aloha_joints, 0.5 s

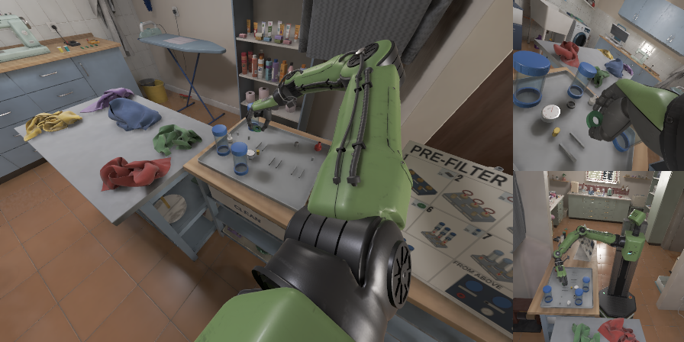R joints -38 112 67 48 96, 507 -525 105, 11 14 -98, 87 46 16, 32, tips 14 22 125, 24 69 126, 7 70 126, -10 43 57. Torso joints 586. Base. Head -49 48. Camera 102 -59 519, 44 -50 -75, -75 -66 0
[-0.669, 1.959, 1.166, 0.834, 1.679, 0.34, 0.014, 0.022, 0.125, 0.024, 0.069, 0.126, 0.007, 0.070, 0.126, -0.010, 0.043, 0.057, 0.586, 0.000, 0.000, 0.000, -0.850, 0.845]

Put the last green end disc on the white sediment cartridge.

[-0.673, 1.955, 1.172, 0.826, 1.674, 0.18, 0.014, 0.030, 0.123, 0.024, 0.065, 0.125, 0.007, 0.066, 0.125, -0.010, 0.043, 0.057, 0.610, 0.000, 0.000, 0.000, -0.849, 0.845]
